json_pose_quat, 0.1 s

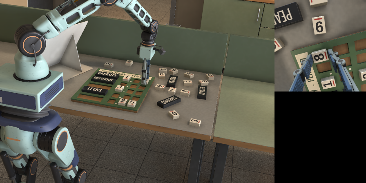R 502 -368 39, 0 1 -100, -100 -1 0, 49. Base. Camera -1235 -748 850, 87 21 -45, 26 -96 6
{"arm": {"position": [0.502, -0.368, 0.039], "rotation": [0.002, -0.710, 0.704, 0.001], "gripper": 0.049}, "base": [0.000, 0.000, 0.000]}

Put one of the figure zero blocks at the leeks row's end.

{"arm": {"position": [0.502, -0.368, 0.047], "gripper": 0.058}}
